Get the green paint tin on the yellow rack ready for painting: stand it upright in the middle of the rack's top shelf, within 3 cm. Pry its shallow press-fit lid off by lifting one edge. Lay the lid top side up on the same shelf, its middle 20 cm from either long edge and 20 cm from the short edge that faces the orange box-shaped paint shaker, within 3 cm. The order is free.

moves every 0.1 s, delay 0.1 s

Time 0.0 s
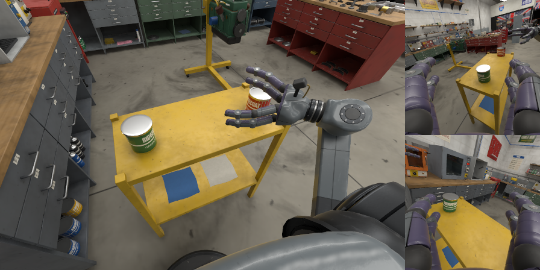C548 R530576359411507546543474587151t522413676i522587676m478587676r478413676e572638248 L376567303555507583581520445151t522588676i522412676m478412676r478588676e408633208

hold
L503503503499500500500
L507508508498500500500
L514514514496500501500
L520520521494500502500
L524525525492500502500
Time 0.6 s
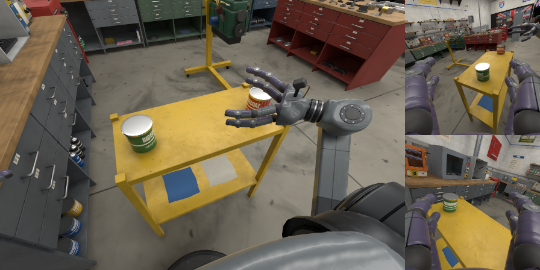C548 R530576359411507546543474586151t522413676i522587676m478587676r478413676e572638248 L381572308555511583581518444151t522588676i522412676m478412676r478588676e410634207

L526527527492500502500
L527528528492500502500e507503499
L527528528491500502500e505502501
L527528528491500502500e503501501
L527528528492500502500e501501502
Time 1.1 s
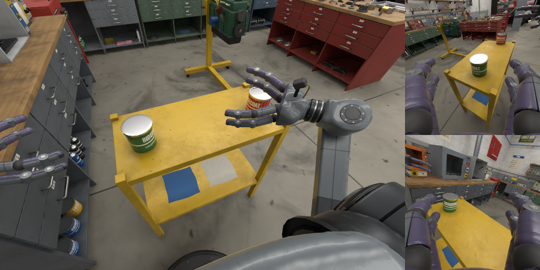C548 R530576359412507546543474586151t522413676i522587676m478587676r478413676e572638248 L396588324555527579580512441151t522588676i522412676m478412676r478588676e413635206

L527528528492500502500e500501504
L526528528491500502500e499500507
L526528529491500502500e498499509
L527528529492500502500e498500511
L526527528492500502500e498500513
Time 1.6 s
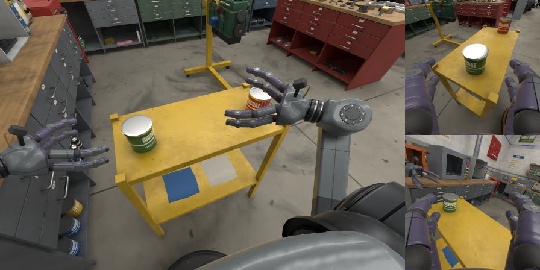C548 R530577359412507546543474586151t522413676i522587676m478587676r478413676e572638248 L411605339554541573579505439151t522588676i522412676m478412676r478588676e413635210

L524526526492499502500e499500515
L520521522494499502500
L515515515495500501500
L508508508
L502503503
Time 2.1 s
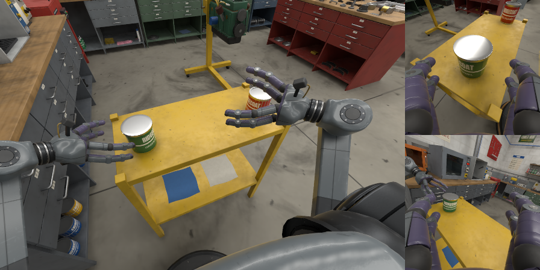C548 R530576359412507546543474586151t522413676i522587676m478587676r478413676e572638248 L422616351553551568579500438151t522588676i522412676m478412676r478588676e412635216

hold
hold
L501500501t500499500i500501500m500501500r500499500
L504504505t500491500i500509500m500509500r500491500
L507510509t500488500i500512500m500512500r500488500
L511516515i500507500m500507500r500493500e508503507
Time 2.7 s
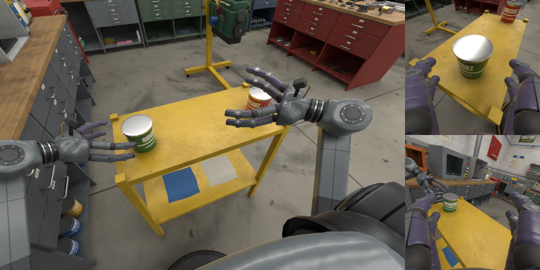C548 R530576359411507546543474586151t522413676i522587676m478587676r478413676e572638248 L423618352553551568579500439150t522585676i522415676m478415676r478585676e412635218

L514521519t500496501i500508502m500508502r500492502e511503509
L517524522t500503500i500502500m500502500r500498500e511503510
L517524522t500501499e511502510
L516523522t500498499e510502510
L516522520t500490502i500513502m500513502r500487502e510502510
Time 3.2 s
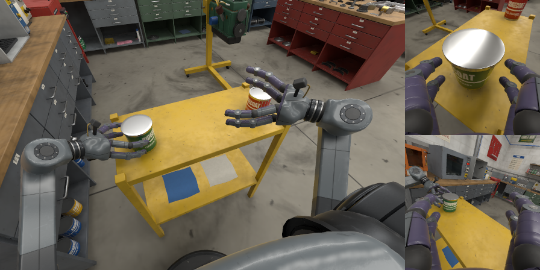C548 R530576359412507546543474586151t522413676i522587676m478587676r478413676e572638248 L431629363553551568579500438132t522577676i522426677m478426677r478574677e417637222

L513518516t500498500i500500499m500500499r500500499e508502508
L509512511i500498499m500498499e506501506
L504506505
hold
Lr500501500
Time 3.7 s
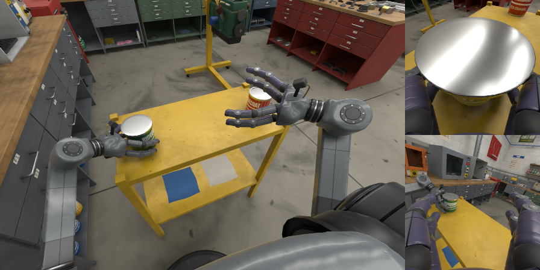C548 R530576359411507546543474586151t522413676i522587676m478587676r478413676e572638248 L437638371553551568579500438127t522574676i522427676m478427676r478573676e421637227

Lt500495500i500504500m500504500r500495500
Lt500487500i500512500m500512500r500487500
Li500512500m500512500r500487500
Lt500492500i500512500m500512500r500487500
Lt500496500i500512500m500512500r500499500
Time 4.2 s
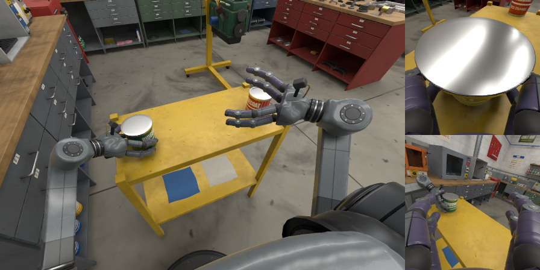C548 R530576359411507546543474586151t522413676i522587676m478587676r478413676e572638248 L437638371553551568579500439108t522563676i522436676m478436676r478564676e421637226

Lt500497500i500512500m500512500
Lt500495500i500505500m500499500
Lt500499501i500506500m500507500r500488501
Lt500488500i500521498m500523498r500472499
Lt500478499i500536494m500539495r500459496
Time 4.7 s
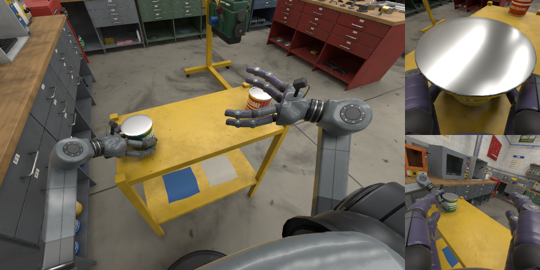C548 R530576359411507546543474586151t522413676i522587676m478587676r478413676e572638248 L437638371553551568579500439096t522560676i522445676m478440676r478563676e421637226

Lt500476498i500540493m500542494r500457494
hold
hold
R498500503500499497500 L501491501
R495501506499497494500 L504482503
R493502509499495490500 L517477511500502500500e501497517
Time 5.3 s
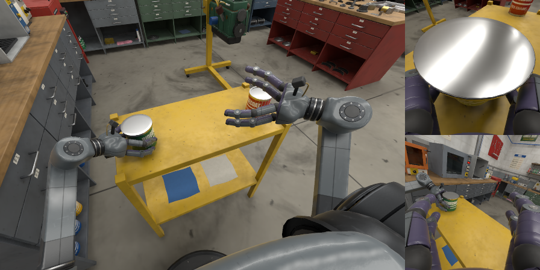C548 R529577360411510545541473587151t522413676i522587676m478587676r478413676e574638249 L438636371552551568579500439093t522558676i522446676m478442676r478561676e421637227

R492503512499495486500 L531478518500503500500e506496525
R491503514499494484500 L541486523501504500500e510496527
R491504515499494484500 L543493525500504500500e513495527
R489504515499494484500 L544497526500504500500e514494527
R489503514499493483500 L544495526501503500500e515493527
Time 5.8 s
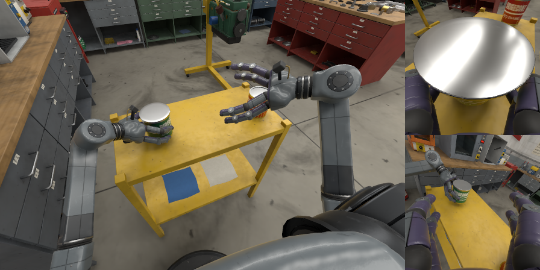C548 R524580367413535534522466591151t522413676i522587676m478587676r478413676e590632267 L457631382557552564575500434093t522558676i522446676m478442676r478561676e425635239

R489503514499493483500 L544496525501503500500e516493527
R489503514498494484500 L544495525501504500500e516491528
R489503514499494484500 L544496525500504500500e517489528
R488503514499494484500 L543495525500503500500e517487528
R488502514499494484500 L542496524501503500500e517486527
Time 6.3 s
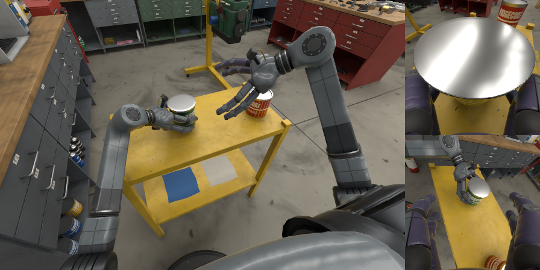C548 R518583376425563522498466594151t522413676i522587676m478587676r478413676e604616291 L482631397561552560570499429093t522558676i522446676m478442676r478561676e434630255

R488502514499493484500 L538497522501503500500e516486524
R488503513499494485500e506461533 L525505514e506490515
R489503512500495486500e505461529 L511513506501501500500e495496505
R489502511500495487500e497469527 L502514500e493500499
R489502511499495487500 L499508499
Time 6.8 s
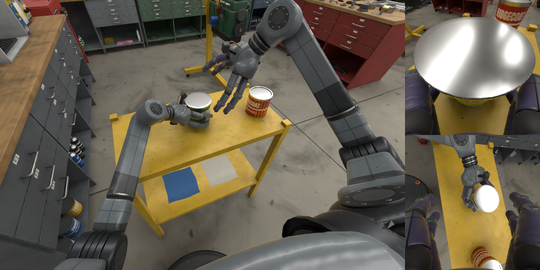C548 R512586384445583512478472593151t522413676i522587676m478587676r478413676e608594311 L497636406564552557567500426093t522558676i522446676m478442676r478561676e439624265

R489503511499494486500 L499505498
R488504513500494486500 L499507499
R487504514500494485500e473481528 L499509499
R486506515499493484500e474475527 L499509498
R485509517499493484500e472474525
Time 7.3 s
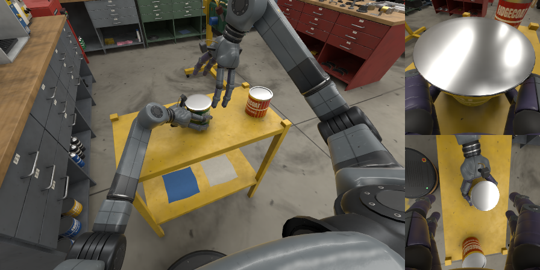C548 R507589392470595504460483590151t522413676i522587676m478587676r478413676e596583328 L497638406564550558567501426093t522558676i522446676m478442676r478560675e438624265

R484512519500494484500e472474522
R483515519500494485500e472475519
R483522520500495487500e473477516 L499509499
R484526520500497490500e478482511
R488523516500498495500e487488506
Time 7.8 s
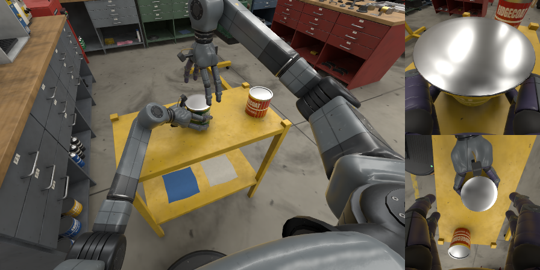C548 R499598402498600499447499585151t522413676i522587676m478587676r478413676e580569340 L497638406564551558567500426093t522558676i522446676m478442676r478560675e438625265

R493517510e496493502
R497508504
R500502501
hold
hold
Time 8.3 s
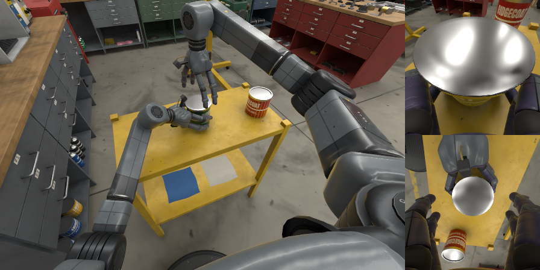C548 R497604406501600500446501584151t522413676i522587676m478587676r478413676e576566342 L497638406564551558567500426093t522558676i522446676m478442676r478560675e438625265

hold
hold
R499507501t500507500i500494500m500494500r500506500e502498500
R499514501t500512500i500488500m500488500r500512500e505496499
R499520500t500511500i500489500m500489500r500511500e502500500
R499522500499500500500t500501501i500497501m500497501r500503501
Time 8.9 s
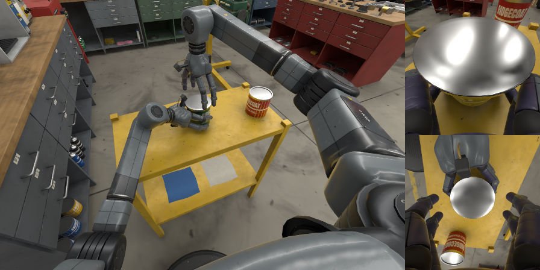C548 R496608406500600500447500584137t522422676i522578676m478578676r478422676e577565342 L497638406564551558567500426093t522558676i522446676m478442676r478560675e438625265

R499521500t500506502i500489503m500489503r500511503
R499516501t500499499i500498499m500498499r500502499
R499509501t500501498
Rt500501499i500499499m500499499r500501499
R500500500t500513502i500485502m500485502r500515502
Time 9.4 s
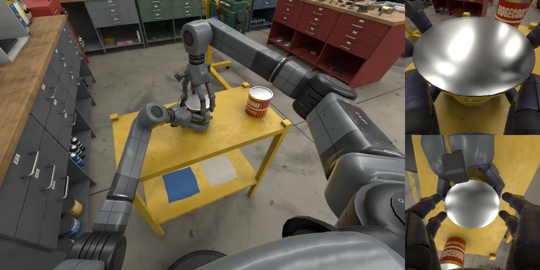C548 R496617406500600499446501584129t522425676i522572676m478572676r478428676e577568341 L497638406564551558567500426093t522558676i522446676m478442676r478560675e438625265

Rt500504500i500497500m500497500r500503500
Rt500508499i500492499m500492499r500508499
Rt500507498i500493498m500506498r500494498
Rt500508500i500491499m500505499r500495499
Rt500497500i500500499m500499500r500501500
